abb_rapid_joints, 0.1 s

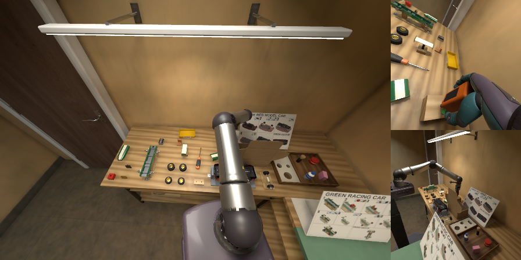R joints 7 77 -45 57 -91 -75 65, 664 -175 168, 0 0 -100, 61 79 0, 60, tips 15 9 124, 21 84 125, 4 84 125, -13 85 121, -28 87 109. Torso joints 861. Base. Camera 23 141 926, 67 -10 -73, -15 -99 0
MoveAbsJ [6.6,77.0,-45.4,57.3,-91.0,-74.9,64.8], vmax, fine, tool0;
g_MoveTo 60.1;
Set_thumb [15.2,9.2,124.1];
Set_index [21.4,84.1,125.1];
Set_middle [3.9,84.5,125.2];
Set_ring [-13.0,84.6,121.2];
Set_little [-27.8,87.0,109.1];
Set_torso [860.9];
Set_base [0.0,0.0,0.0];

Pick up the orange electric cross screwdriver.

MoveAbsJ [6.6,77.3,-45.3,56.5,-91.1,-74.8,65.5], vmax, fine, tool0;
g_MoveTo 50.1;
Set_thumb [15.2,14.1,124.1];
Set_index [21.4,79.1,125.1];
Set_middle [3.9,79.6,125.2];
Set_ring [-13.0,79.7,121.2];
Set_little [-27.8,82.1,109.1];
Set_base [-0.2,0.0,0.0];
